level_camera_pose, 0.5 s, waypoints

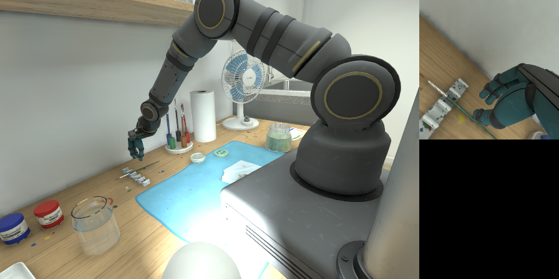R -275 307 614, -9 100 -3, -77 -5 64, 17, tips 13 25 105, 20 54 105, 6 54 106. Base. Camera 1128, -2 39 92, 100 6 0
R431577404491600497423495564017t500500500i500500500m500500500 B500500500

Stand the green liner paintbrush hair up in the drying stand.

R430589403492600499421495561017t500499500
